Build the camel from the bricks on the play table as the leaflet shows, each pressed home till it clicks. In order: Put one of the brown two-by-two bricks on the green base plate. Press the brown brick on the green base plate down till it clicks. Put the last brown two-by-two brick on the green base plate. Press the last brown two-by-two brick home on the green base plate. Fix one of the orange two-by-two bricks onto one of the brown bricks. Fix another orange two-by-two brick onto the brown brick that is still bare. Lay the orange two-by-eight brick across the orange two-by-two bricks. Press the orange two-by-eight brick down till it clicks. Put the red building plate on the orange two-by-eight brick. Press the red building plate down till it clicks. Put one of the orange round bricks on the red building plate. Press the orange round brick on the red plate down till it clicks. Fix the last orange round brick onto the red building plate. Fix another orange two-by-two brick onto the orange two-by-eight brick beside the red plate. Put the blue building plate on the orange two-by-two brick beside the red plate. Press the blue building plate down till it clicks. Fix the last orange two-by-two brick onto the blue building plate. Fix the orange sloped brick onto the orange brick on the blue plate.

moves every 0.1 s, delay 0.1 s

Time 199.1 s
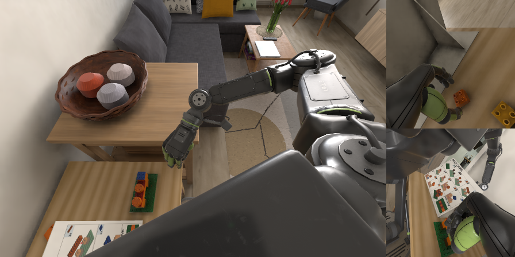C558 R486626292486594470447468422000t521544580i517548625m506543574r490540567l478539560e573566334 L383669203500600500411499546052t515486624i524420625m506420625r490460566l478461560e374558182 E474558

hold
hold
L501508499t500494500i500505500m500505500
L502518499500500499500
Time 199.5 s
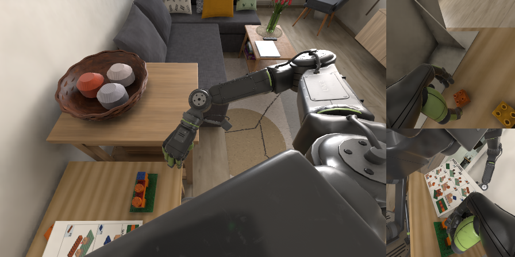C558 R486626292486594470447468422000t521544580i517548625m506543574r490540567l478539560e573566334 L383670203499600500411499546050t515485624i524421625m506421625r490460566l478461560e374559183 E474558

L502519499i500505500m500505500
L501514500500499500500t500496500i500505500m500504500
L501507500t500497500m500504500
L502501500t500497500i500504500m500504500
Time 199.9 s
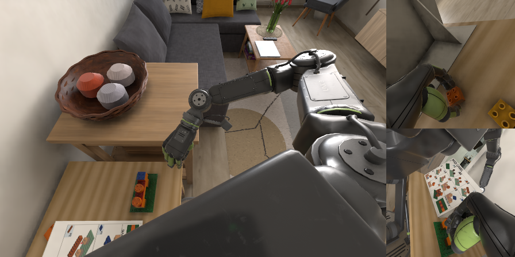C558 R486626292486594470447468422000t521544580i517548625m506543574r490540567l478539560e573566334 L383677203501600500411501545037t515479624i524428625m506427625r490460566l478461560e373564186 E474558

Lt500497500i500504500m500504500
Lt500496500i500504500m500504500
Lt500496500i500504500m500504500
Lt500499500i500504500m500504500
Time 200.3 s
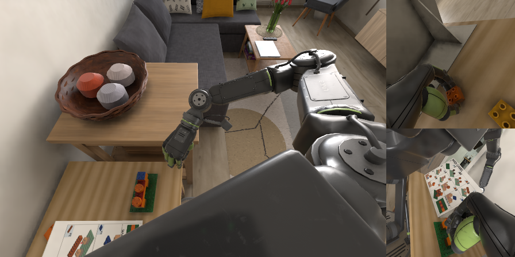C558 R486626292486594470447468422000t521544580i517548625m506543574r490540567l478539560e573566334 L383677203500600500411500545029t515476624i524432625m506432625r490460566l478461560e373564186 E474558

Lt500496499i500502499m500501499l501500499
L501498500t501486497i499505499m500505498r500500497l501500498
L501494500t502477493i499508497m500508496l501500497
L501489500t502476493i499511497m500510496r500500497
L501483500i499512497m499512496r500500497l501500497
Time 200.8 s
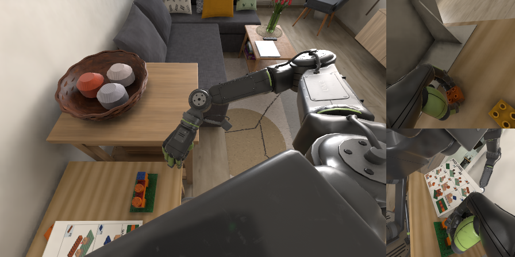C558 R486626292486594470447468422000t521544580i517548625m506543574r490540567l478539560e573566334 L383676203500600500411500545027t516474624i524432625m507432625r490460564l479461558e373562185 E474558

L501480499r500500497
L501486499r500500497l500500498
Lt502477493r500500497l500500498
hold
